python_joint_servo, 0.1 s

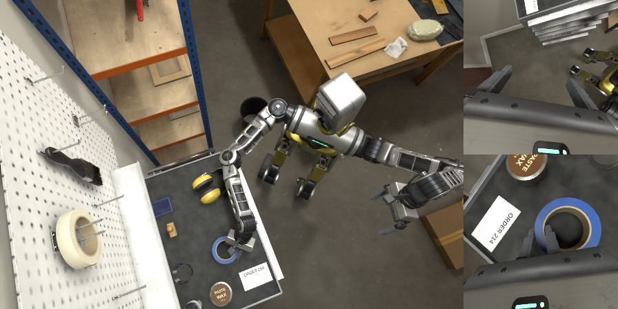R joints 82 22 -69 67 -125 77 39, 669 -139 41, 55 3 -83, 5 -100 0, 19. L joints 160 44 -108 83 -50 105 -26, 365 227 390, 35 -17 -92, -89 -37 -27, 110. Torso joints 394. Camera 672 -156 1355, -29 -13 -95, -42 91 0
right.servo_j([1.431, 0.388, -1.209, 1.165, -2.177, 1.335, 0.676])
right.gripper.move(0.019)
left.servo_j([2.794, 0.773, -1.885, 1.446, -0.865, 1.840, -0.460])
left.gripper.move(0.110)
torso.move(0.394)

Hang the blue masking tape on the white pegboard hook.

right.servo_j([1.434, 0.389, -1.209, 1.169, -2.176, 1.339, 0.677])
right.gripper.move(0.000)
left.servo_j([2.791, 0.773, -1.878, 1.444, -0.867, 1.843, -0.458])
torso.move(0.419)
